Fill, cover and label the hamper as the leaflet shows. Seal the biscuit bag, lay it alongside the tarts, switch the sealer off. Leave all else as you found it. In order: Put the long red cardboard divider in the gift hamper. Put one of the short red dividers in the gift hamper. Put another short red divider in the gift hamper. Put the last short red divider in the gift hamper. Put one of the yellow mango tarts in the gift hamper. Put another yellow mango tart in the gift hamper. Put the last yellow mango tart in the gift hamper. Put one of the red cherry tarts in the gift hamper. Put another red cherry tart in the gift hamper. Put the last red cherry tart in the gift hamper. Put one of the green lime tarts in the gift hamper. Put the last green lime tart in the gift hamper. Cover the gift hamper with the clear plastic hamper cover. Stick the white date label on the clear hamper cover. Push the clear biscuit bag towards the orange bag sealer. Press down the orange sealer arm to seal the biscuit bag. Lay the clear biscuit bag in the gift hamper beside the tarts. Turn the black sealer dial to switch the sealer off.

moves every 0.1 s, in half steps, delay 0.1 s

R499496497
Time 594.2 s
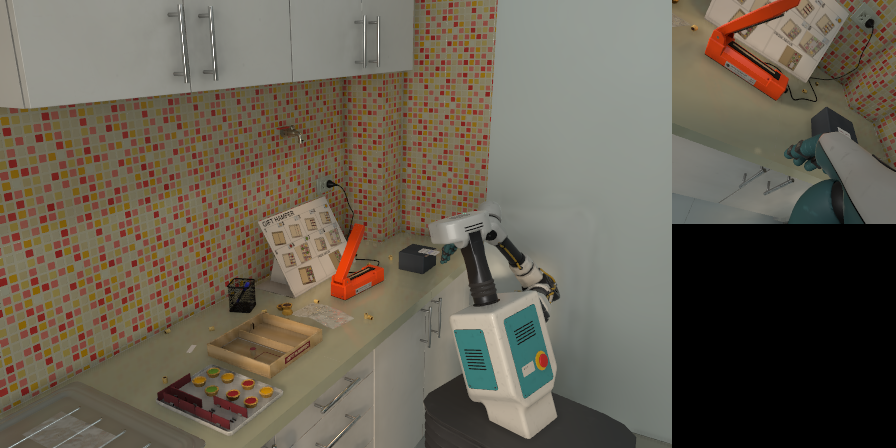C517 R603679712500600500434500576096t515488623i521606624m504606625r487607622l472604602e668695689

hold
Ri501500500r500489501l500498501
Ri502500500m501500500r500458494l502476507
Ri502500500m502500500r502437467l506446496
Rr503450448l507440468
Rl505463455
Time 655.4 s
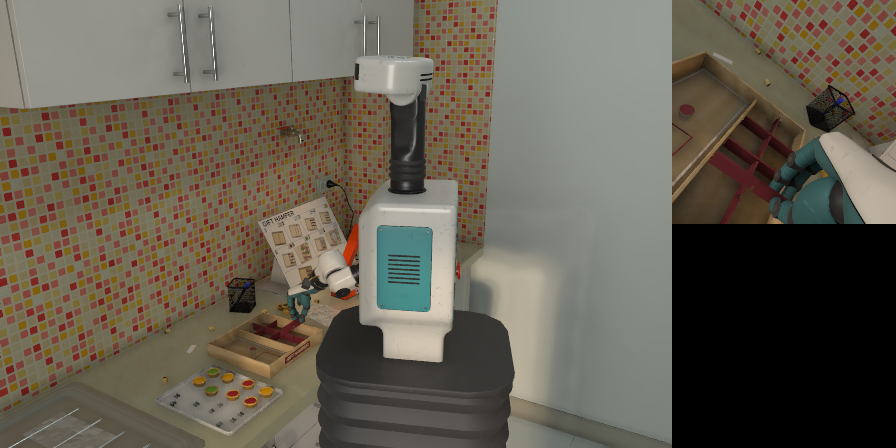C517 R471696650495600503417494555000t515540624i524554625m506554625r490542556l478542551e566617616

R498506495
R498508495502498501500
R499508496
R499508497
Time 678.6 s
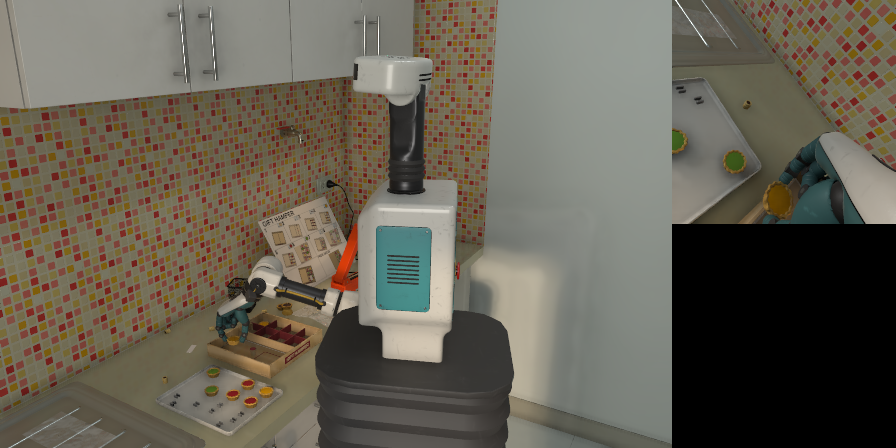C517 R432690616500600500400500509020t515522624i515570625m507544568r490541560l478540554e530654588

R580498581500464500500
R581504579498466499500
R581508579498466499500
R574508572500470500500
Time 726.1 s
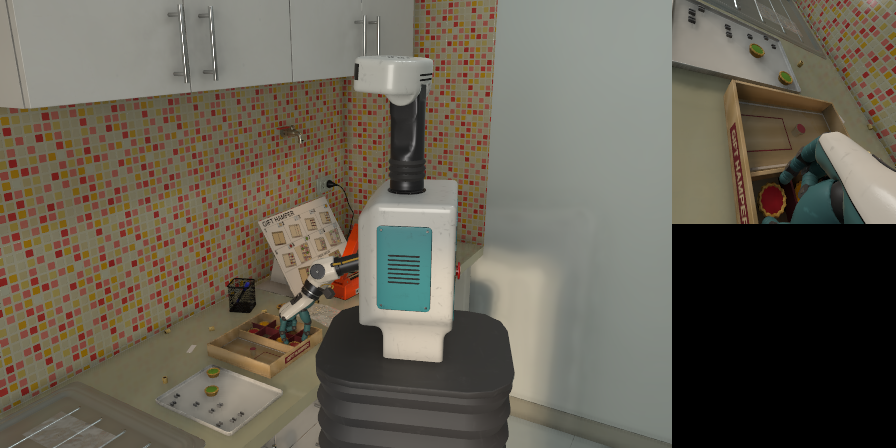C517 R469704634501600500404501472024t516519624i515572625m507544567r490541560l478540555e559623616

hold
Rt499498501
hold
hold
R500474500t499495500i500505500m500500503r500500502l500500502
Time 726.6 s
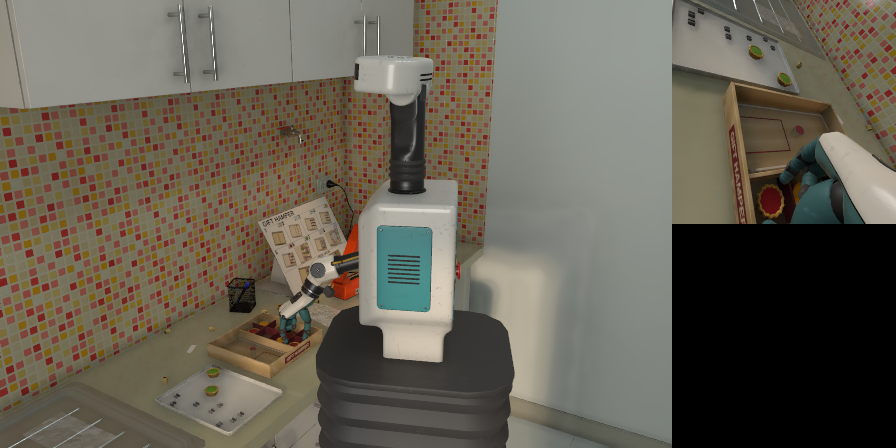C517 R469704634501600500404501472026t515517624i515572625m507544567r490541560l478540555e559623616

R497454497m500500505r500499504l501499503
R475448481500502500500t500498500r500499505l501498503
R451458464t500502500m499500503r500499503l501499503
R425466449500504500500m499500502r500500502l500500502
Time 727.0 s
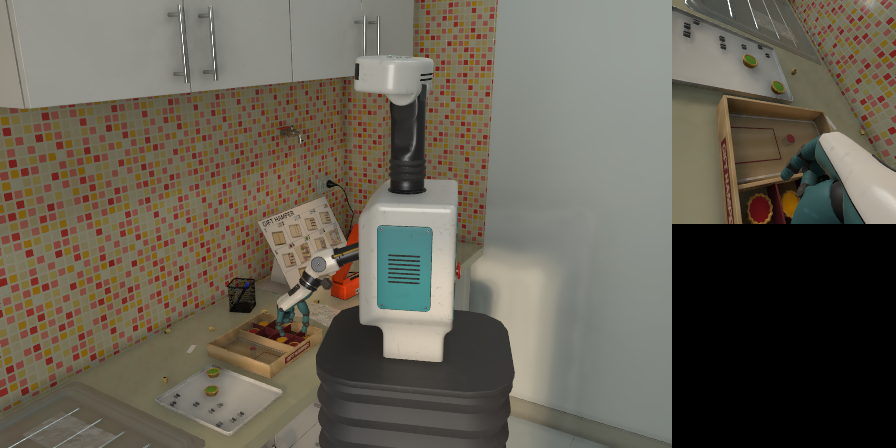C517 R464696631501600500404501472032t515514624i515577626m507544572r490540565l479539558e558618619

R410474441500504500500
R400480434500506500500m500500501
R400486436
R399494438500504500500
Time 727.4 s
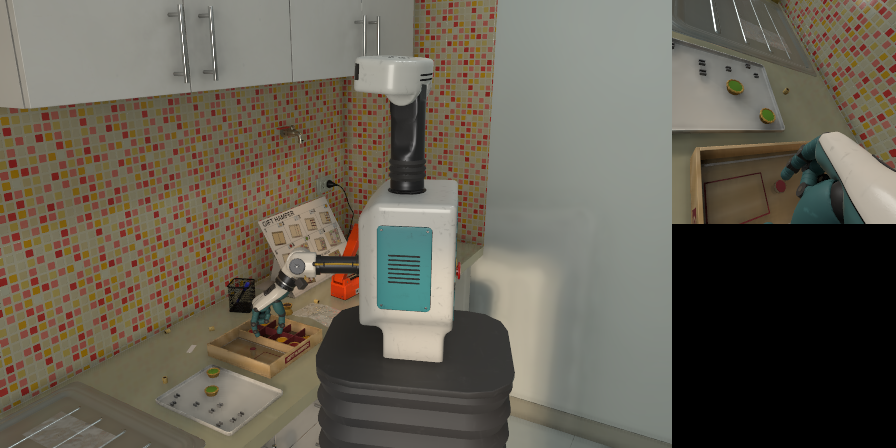C517 R446692619501600500403501476030t515515624i515578626m506543574r490540566l479539559e544642604

R400500440502504501500
R401504438502504501500
R403506439502504501500
R408508441
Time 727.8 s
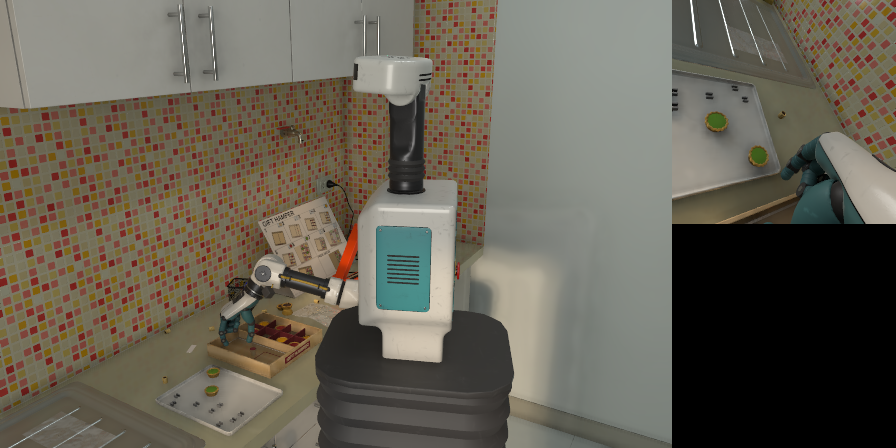C517 R426693608501600500402501478030t515515624i515578626m506543574r490540566l479539559e521654585

R423510448500502500500
R449516465
R476524483
R496518494
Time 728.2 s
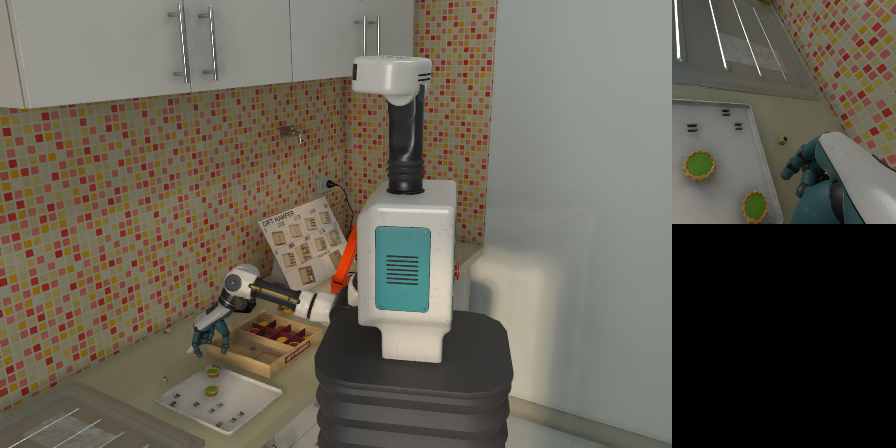C517 R414698600501600500402501479030t515515624i515578626m506544574r490540566l479539559e509654575

R501506498
hold
hold
hold
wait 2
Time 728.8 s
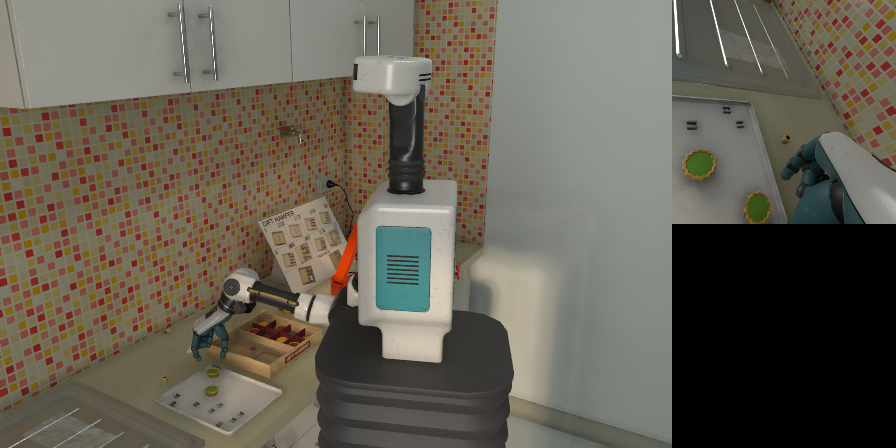C517 R414698600501600500402501479030t515515624i515578626m506543574r490540566l479539559e509655575

R503496497
hold
R503496499
hold
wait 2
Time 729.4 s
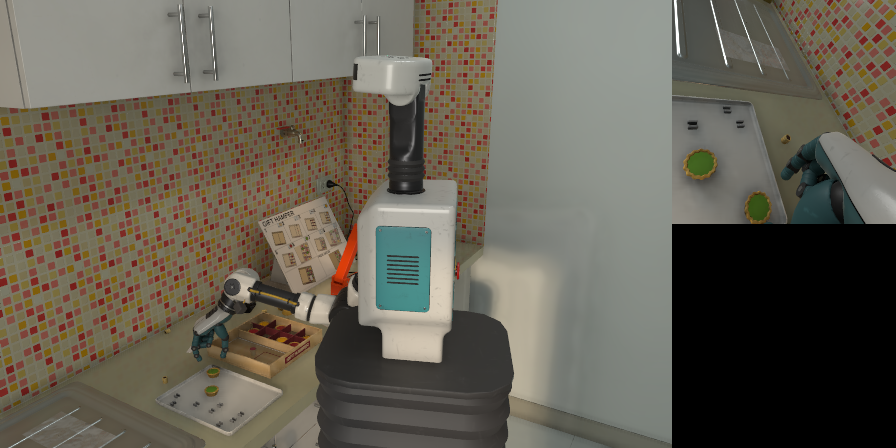C517 R414698600501600500402501479030t515515624i515578626m506544574r490540566l479539559e509655575

R503510497502502501500
R505526498
R505538498
R503536499
R501534498499500502500
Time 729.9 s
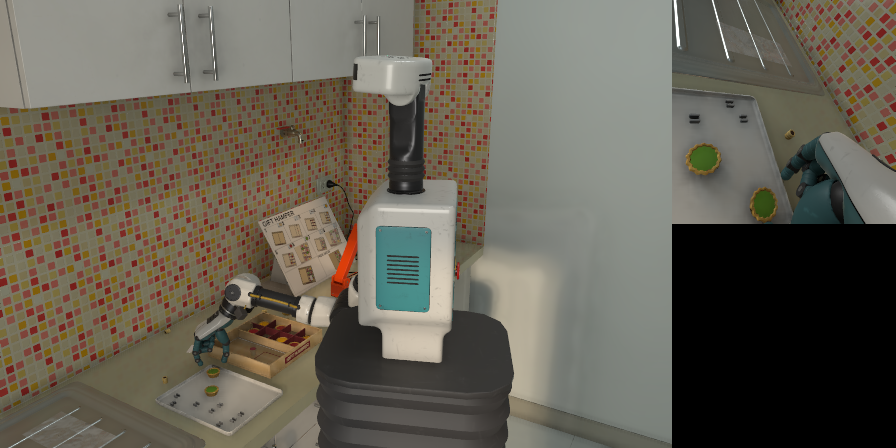C517 R415704601501600500402501480030t515515624i515578626m506544574r490540566l479539559e509655574

R501528498
R503516499
hold
hold
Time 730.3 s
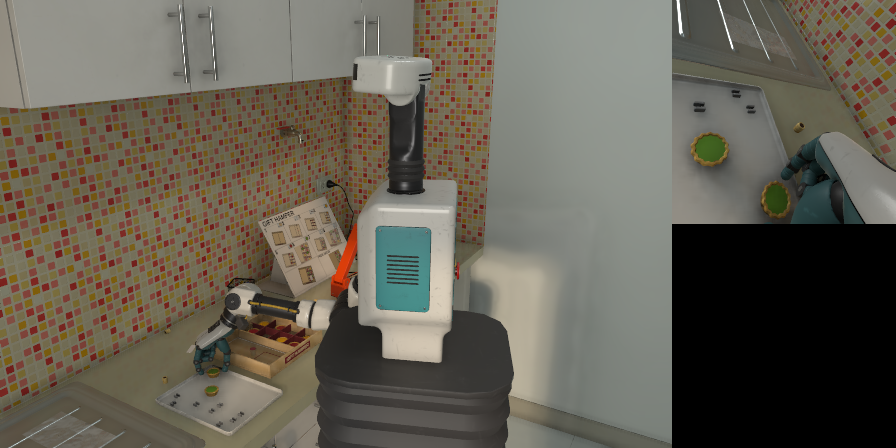C517 R414709601500600500402500480030t515516624i515578626m506544574r490540566l479539559e509655573

hold
R501498498t500505500i500495500
hold
Rt500505500i500494500
Rt500504500i500494500
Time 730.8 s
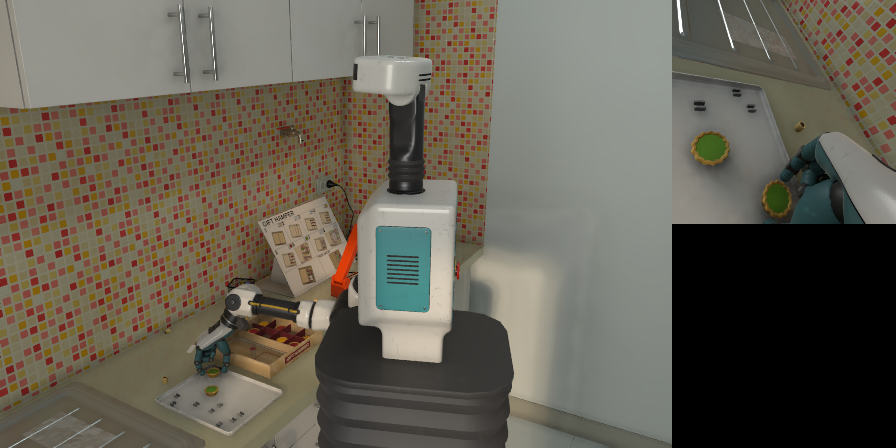C517 R415709601500600500402500480024t515520624i515574626m506543574r490540566l479539559e509655573

Rt500504500
Rt500501500i500498500
Rt501504499i501495499m500500498r500500499l500500499
Rm500500497r500500497l500500497
Rt500506499i500493499m500500497
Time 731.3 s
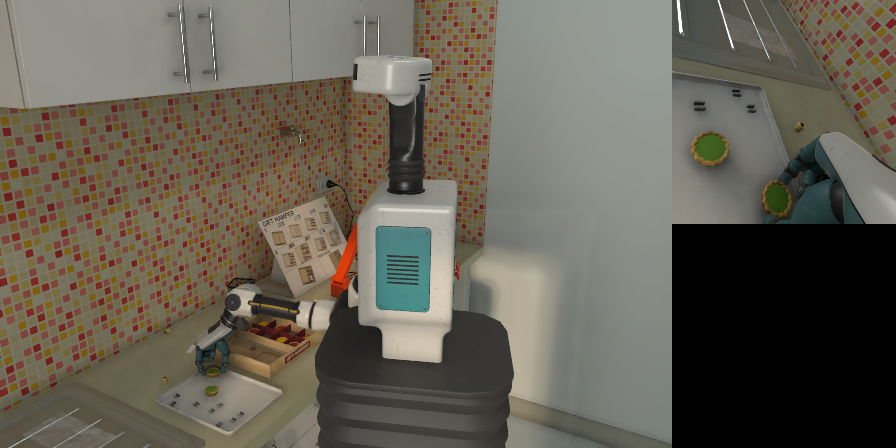C517 R415709601500600500402500480020t515522624i516570626m506544572r490540564l478539558e509655573

Ri500494499m500500497r500500497l501501497
Rt500506499m500500497r500501498
Rm500500497r500501498l500501498
hold
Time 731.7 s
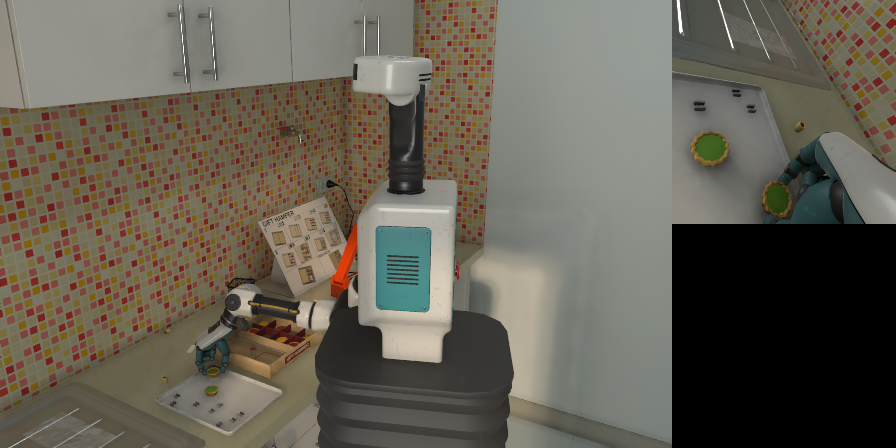C517 R414709601500600500402500480019t515522624i515569626m506544568r490541561l479540555e509655573

R501492498
R501474496
R504454501
R512442515500498500500
R522440533
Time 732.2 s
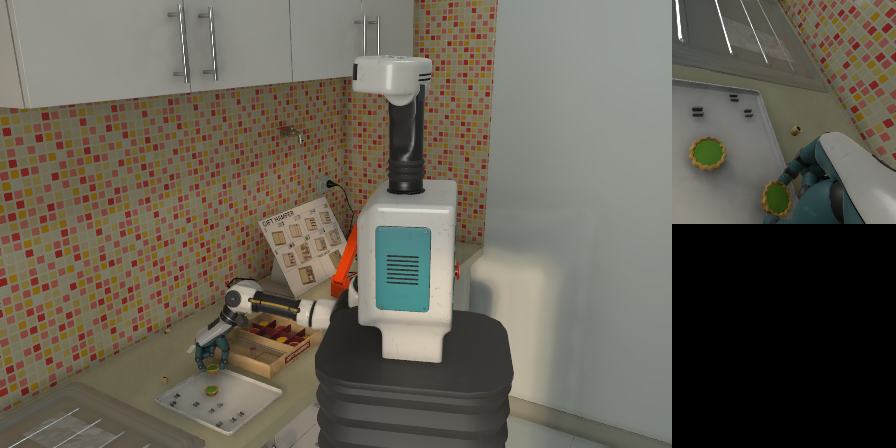C517 R415704601500600500402500480019t515522624i515569626m506544567r490541561l478540554e511655575

R538440555500496500500
R549446572500496500500
R556458583500496500500
R557470585500496500500
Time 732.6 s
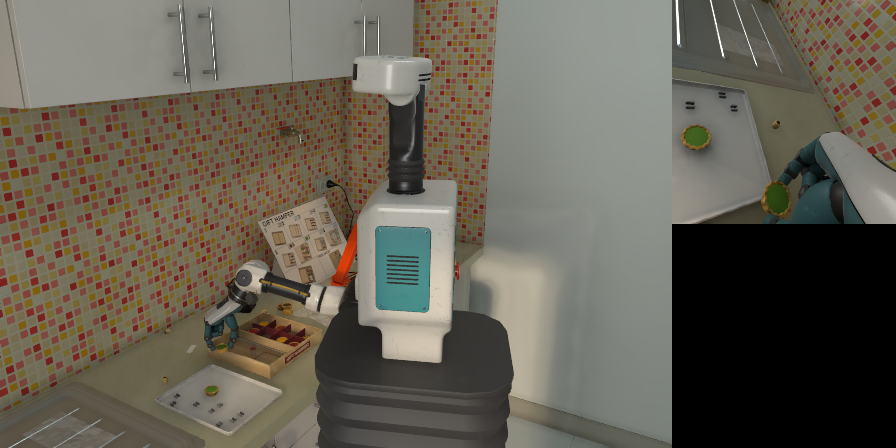C517 R423693613500600500403500477019t515522624i515569626m506544567r490541560l478540554e519651590

R560482589500496500500
R562492589500496500500
R560502589500496500500
R558506590500496500500
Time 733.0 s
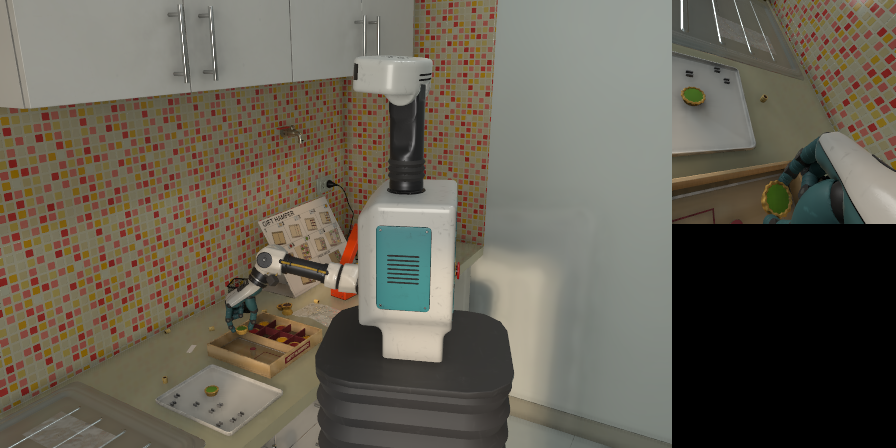C517 R434691631500600500403500475019t515522624i515569626m506544567r490541560l478540554e530641605

R553508584498496499500
R547506573500496500500
R532512549
R517518523
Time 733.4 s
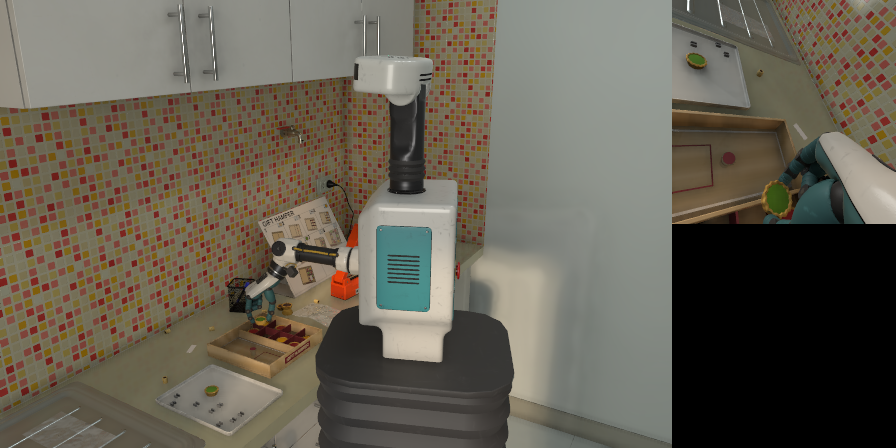C517 R445693647500600500404500472019t515522624i515569626m506544567r490541560l478540554e532634612

R506514506501500498500
hold
hold
hold
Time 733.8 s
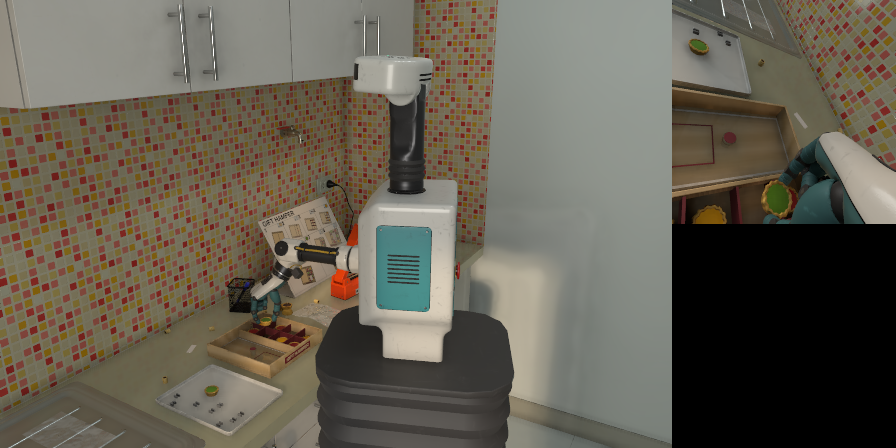C517 R446695649500600500404500472019t515522624i515569626m506544567r490541560l478540554e531635611

R501510496
R501522496
R499530496
R499530497
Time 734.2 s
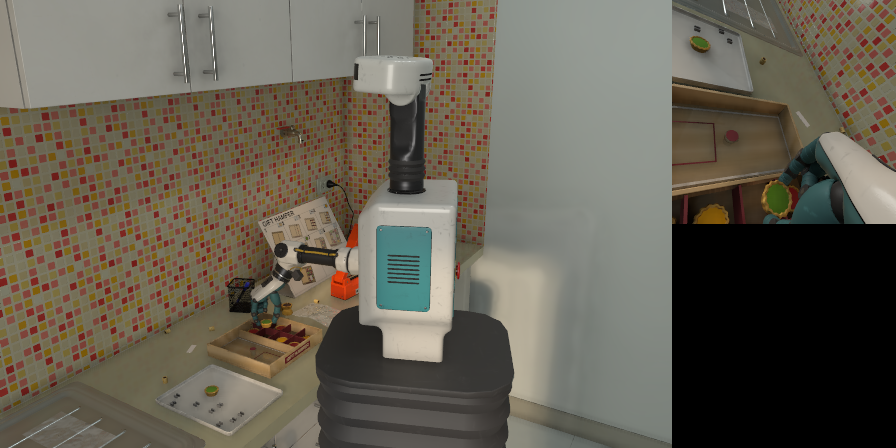C517 R446699649500600500404500472019t515522624i515569626m506544567r490541560l478540554e530636610

R501530498
R501526496
R501514496
hold
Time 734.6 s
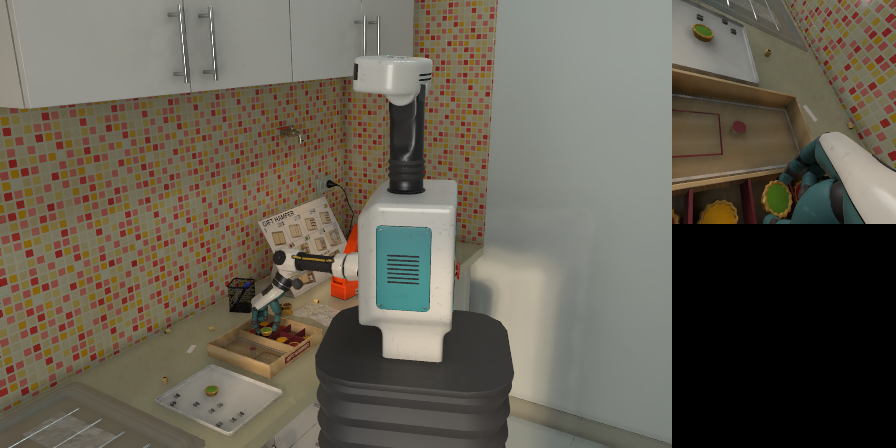C517 R446705649500600500404500472019t515522624i515569626m506544567r490541560l478540554e527638608

R501498498
hold
hold
Rt500503500i500497500
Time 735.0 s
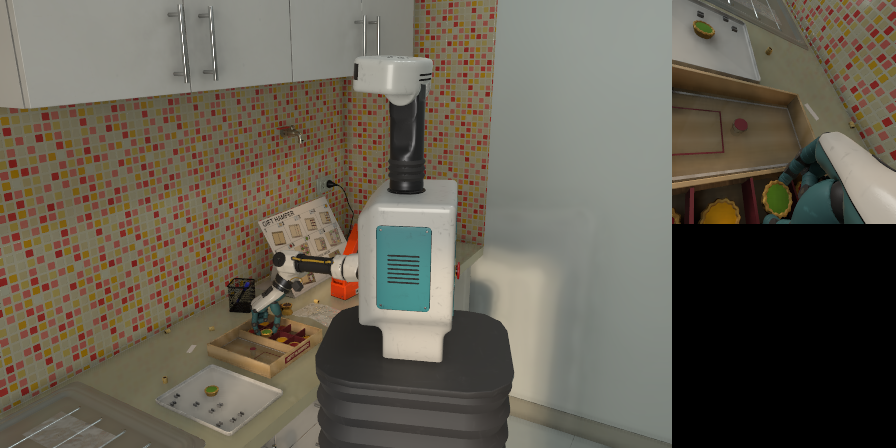C517 R446705649500600500404500472019t515522624i515569626m506544567r490541560l478540554e527638607

Rt500501500i500499500
Rt500498500i500502500
Rt500496500i500504500
Rt500496500
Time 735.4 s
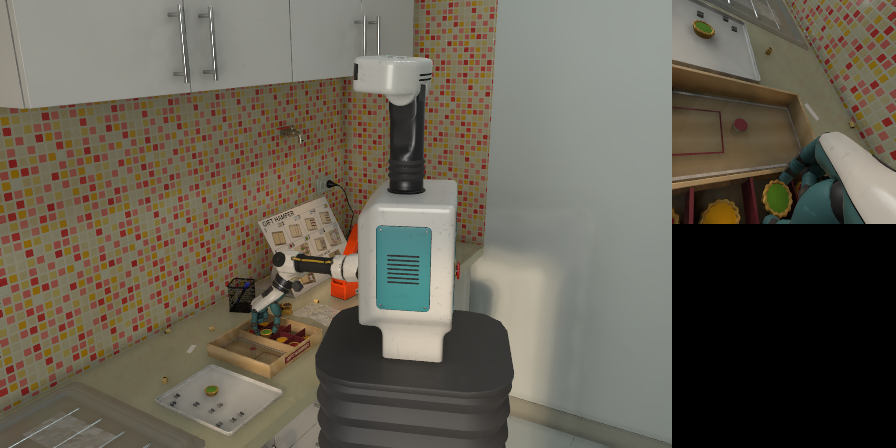C517 R446705649500600500404500472021t515522624i515572626m506544567r490541560l478540554e527638607

hold
Rt499495500
Ri500503500
Rt499494500
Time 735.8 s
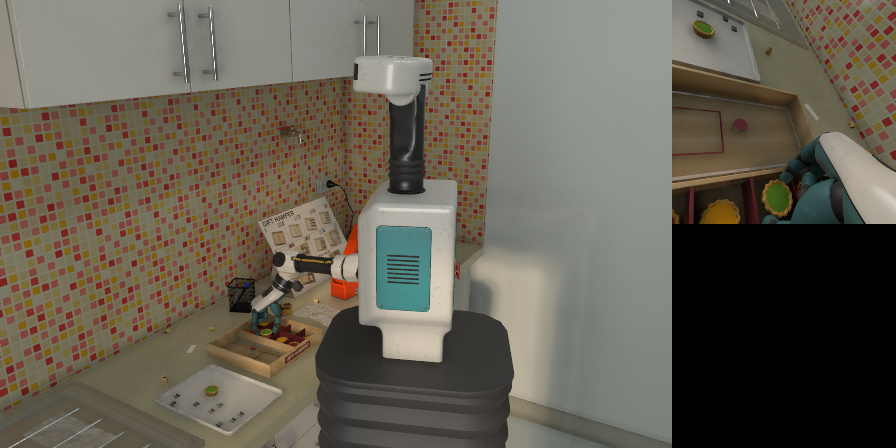C517 R446705649500600500404500472022t515521624i515572626m506544567r490541560l478540554e527638607

hold
Rt498493501i500504500
Rt498493501
R503494499t498492501i501505500
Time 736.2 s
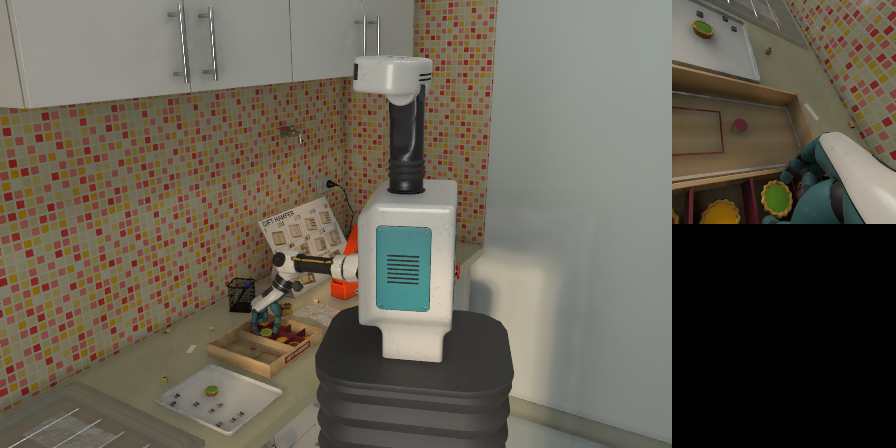C517 R446705649500600500404500472022t516521624i515572625m506544567r490541560l478540554e527638607

hold
R501490496t497491500i500505500
R501486496t497490500i500505500
R501486496t496490500i500506501
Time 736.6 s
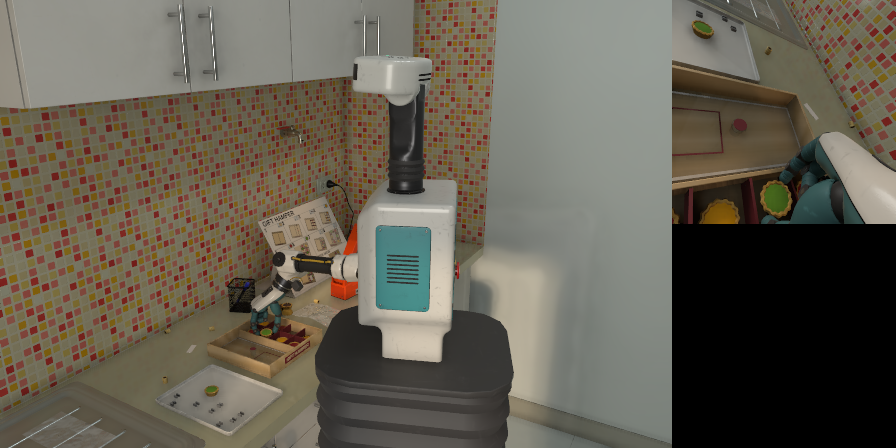C517 R446705649500600500404501472025t516519624i515573625m506544567r490541560l478540554e527638608

Rt496491500
hold
Rt497494500
hold
Ri500503500
hold
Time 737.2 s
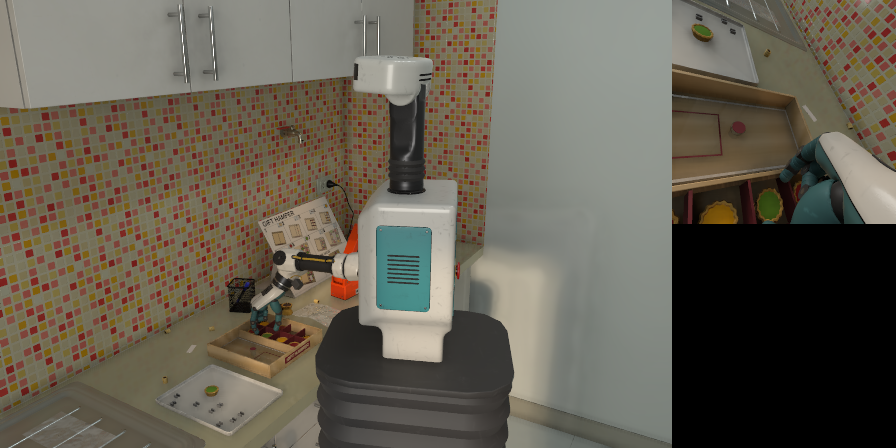C517 R446704649500600500404500472028t515517624i515575625m506544567r490541560l478540554e528638608

R501492498t496491500i500508500m500500502r500500502l500500501
R501472498m500500504r500499503l500499503
R498454493t497492500i500508500m500500505l501498503
R488450466499500502500t502504500i500501500m500500504r500500502l501499503
R477458437t503507500i500496500m500500503r500500502
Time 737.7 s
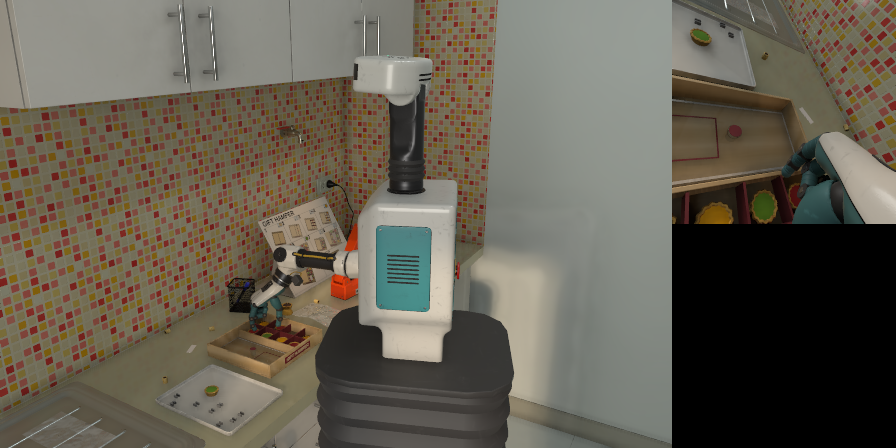C517 R445697647500600500404500472039t512509624i515583625m506543573r490540564l479539558e531636610

R467468410500502500500r500500502
R459474397500504500500i500497500l500500501
R458480390t501502500l500500501
R455482391500504500500
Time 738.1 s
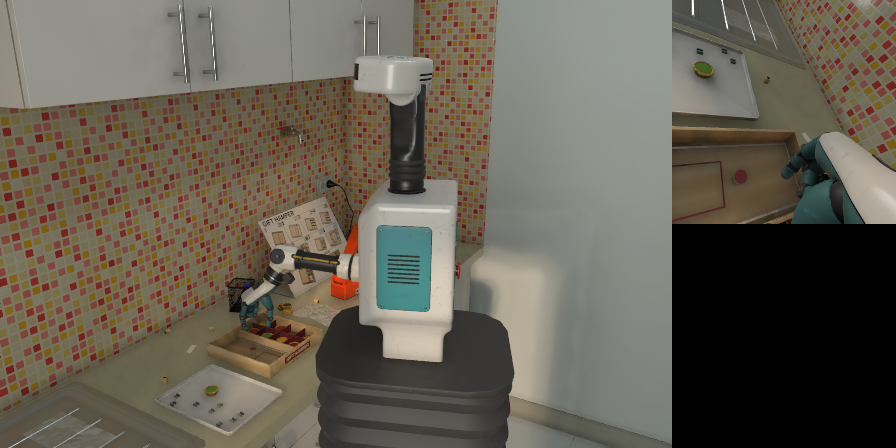C517 R439693631500600500404500474031t515515624i515578626m506543574r490540565l479539559e533643603

R457488392
R455492391500504500500
R456496389
R456502388500504500500
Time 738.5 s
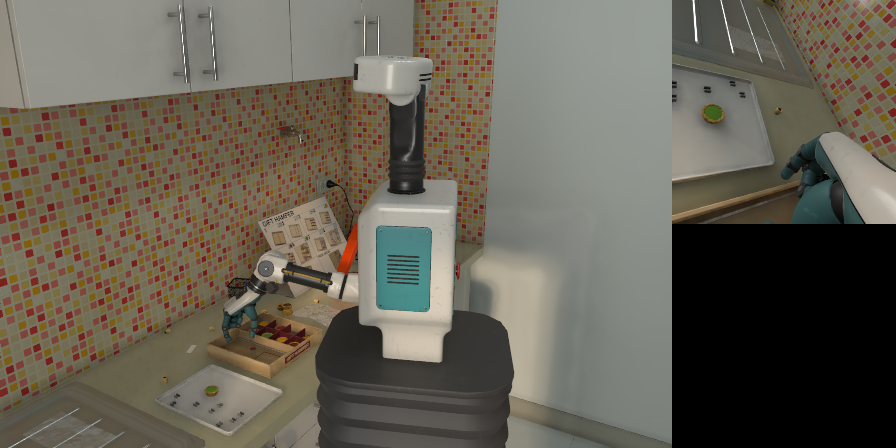C517 R430691610500600500403500476030t515516624i515578626m506543574r490540566l479539559e525654587

R458506388
R459508391500504500500
R463506400
R469510413500502500500
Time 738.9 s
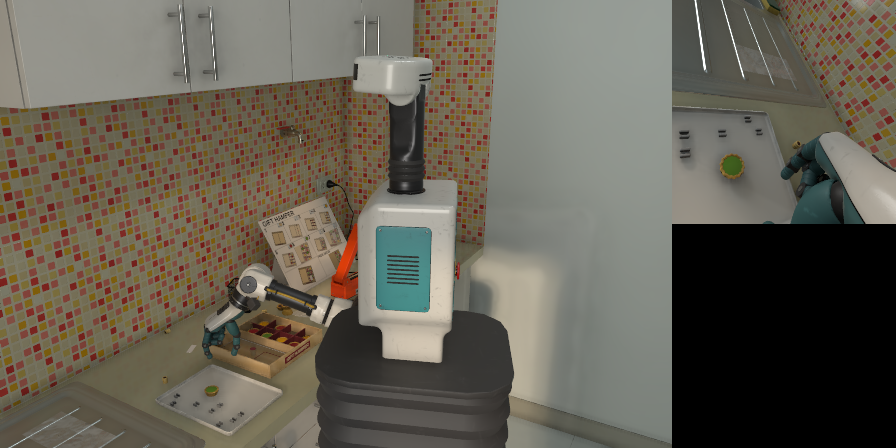C517 R421693588500600500402500479030t515516624i515578626m506543574r490540566l479539559e516660565

R482520443500502500500
R493528472
R499520491
R501506498
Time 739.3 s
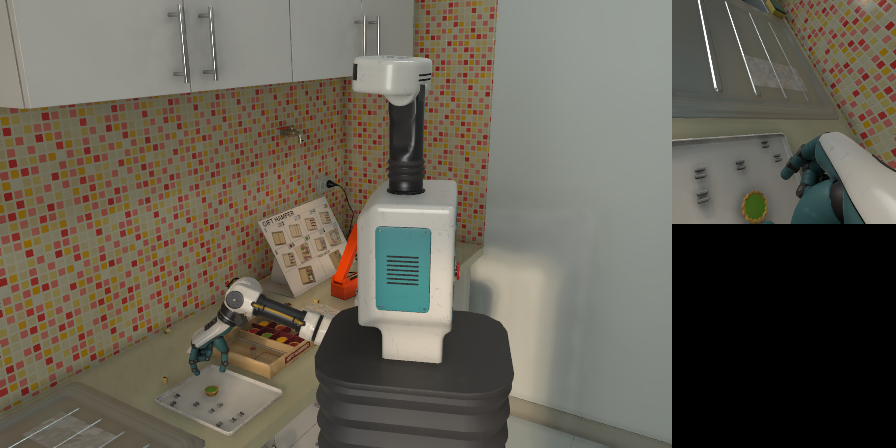C517 R418697578500600500402500480030t515516624i515578626m506543574r490540566l479539559e513661556

hold
hold
R501498498
R501512498
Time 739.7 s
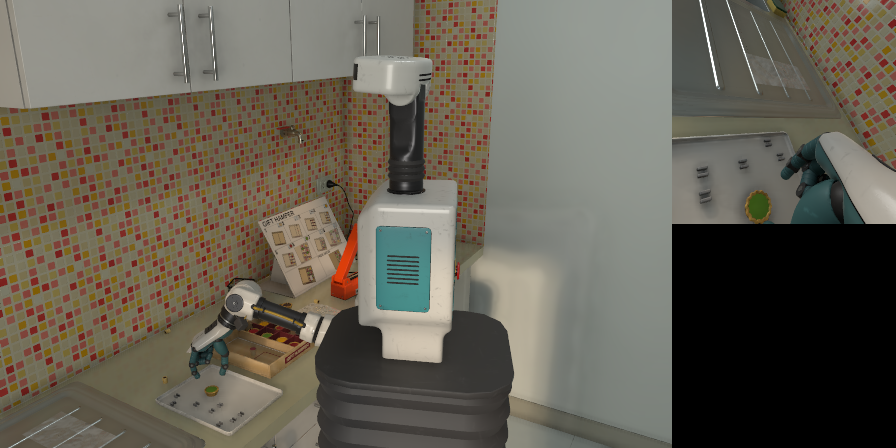C517 R418698578500600500402500480030t515516624i515578626m506543574r490540566l479539559e513661556

R501526498
R501536498
R499538497
R501536498
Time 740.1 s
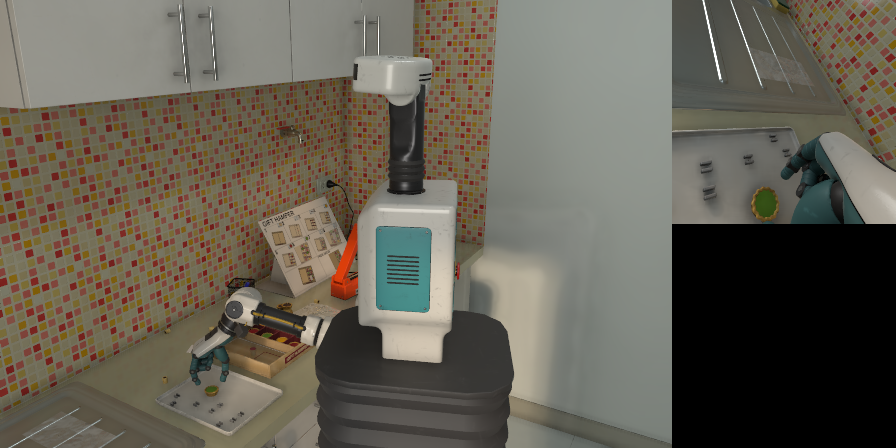C517 R418704578500600500402500480030t515516624i515578626m506543574r490540566l479539559e514661556

R501530498
R501516498
hold
hold
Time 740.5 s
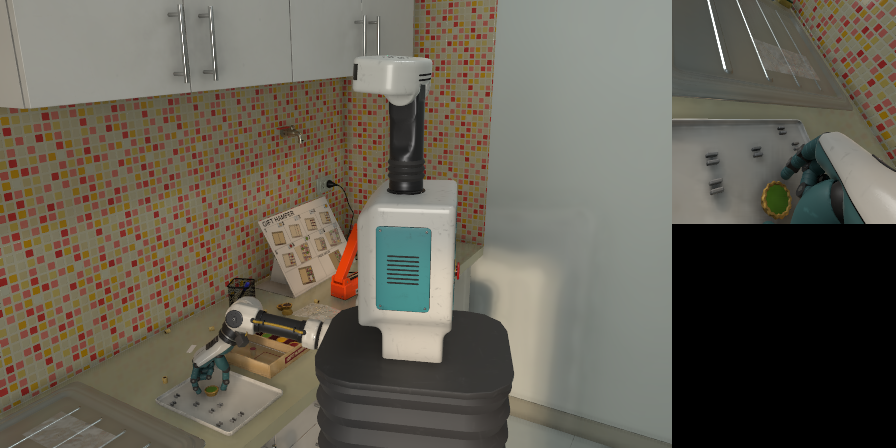C517 R418709578500600500402500480030t515516624i515578626m506543574r490540566l479539559e514661556

Rt500504500i500495500
hold
Rt500504500i500495500
R501498498t500504500i500494500
hold
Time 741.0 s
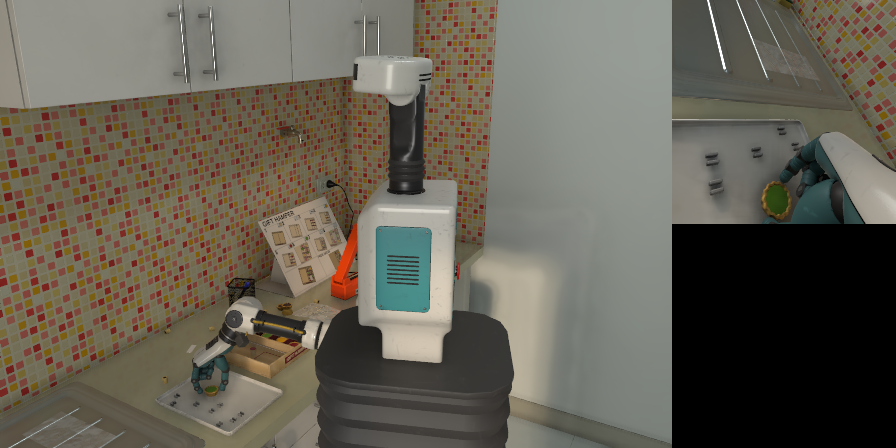C517 R418709578500600500402500480023t515520624i515573626m506543574r490540566l479539559e514661556

Rt500504500
Rt500502500i500497499
Rt500504499i500494498m500500498r500500498l500500498
Ri500494499m500500497r500500497
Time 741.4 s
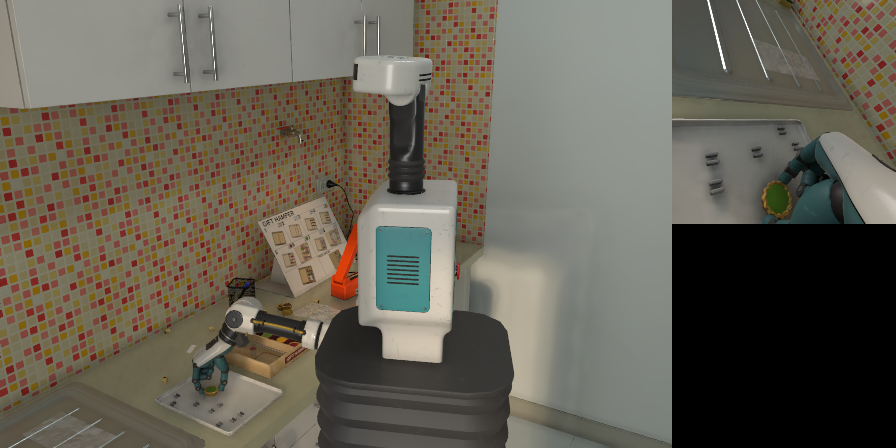C517 R418709578500600500402500480020t515521624i515570625m506543574r490540565l479539559e514661556

Rt500506499m500500497l501500497
Rm500500497r500500497
Rm500500497l500501498
Rt500505499m500500497r500501498
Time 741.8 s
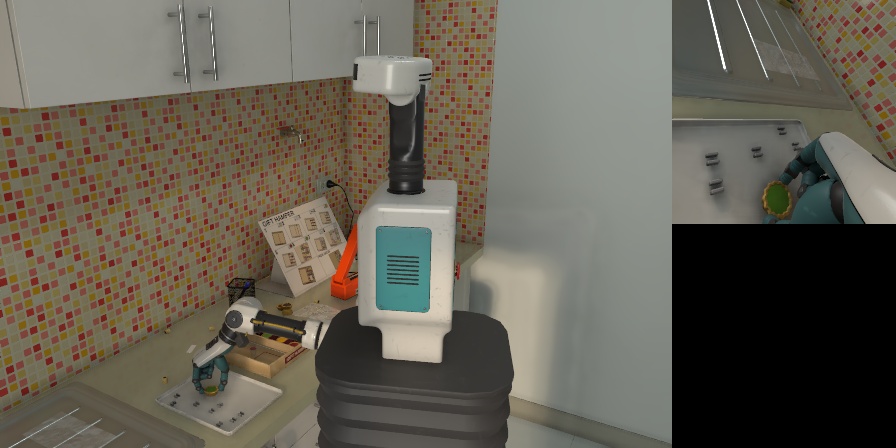C517 R418709578500600500402500480020t515522624i515570626m506543569r490540561l479539556e514661556

hold
R501484498
R501462498
R509444510
